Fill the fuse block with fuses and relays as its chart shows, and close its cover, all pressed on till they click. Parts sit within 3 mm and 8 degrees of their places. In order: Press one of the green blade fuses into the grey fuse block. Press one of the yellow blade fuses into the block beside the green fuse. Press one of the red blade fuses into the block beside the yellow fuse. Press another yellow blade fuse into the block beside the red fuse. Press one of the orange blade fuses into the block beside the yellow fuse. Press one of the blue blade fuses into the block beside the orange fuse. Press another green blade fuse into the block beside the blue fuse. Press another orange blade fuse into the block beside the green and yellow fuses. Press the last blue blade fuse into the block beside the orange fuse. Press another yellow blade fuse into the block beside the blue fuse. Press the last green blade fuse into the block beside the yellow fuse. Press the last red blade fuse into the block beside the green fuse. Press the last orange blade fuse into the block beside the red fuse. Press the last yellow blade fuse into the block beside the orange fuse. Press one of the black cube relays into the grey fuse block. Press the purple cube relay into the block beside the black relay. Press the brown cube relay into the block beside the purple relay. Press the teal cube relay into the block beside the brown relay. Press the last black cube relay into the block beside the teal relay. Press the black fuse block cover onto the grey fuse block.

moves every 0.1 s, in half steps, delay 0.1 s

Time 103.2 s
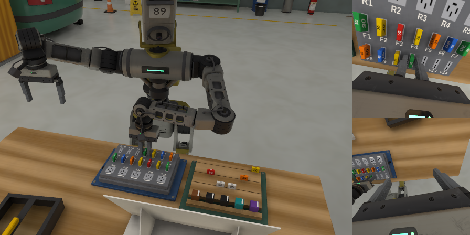C533 R390622456500600500401500512110e361595516 L472687464500600500403500522021e543638455

L500490500
L500478500
L500464500
L502458499
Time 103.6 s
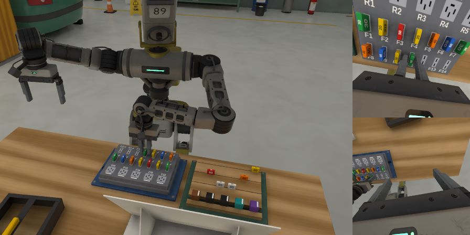C533 R390622456500600500401500512110e361595516 L472685464500600500403500522021e543637455

L512464495500492500500e507476496
L528476492500480500500e525482499
L551486484500466500500
L571492478502452501516
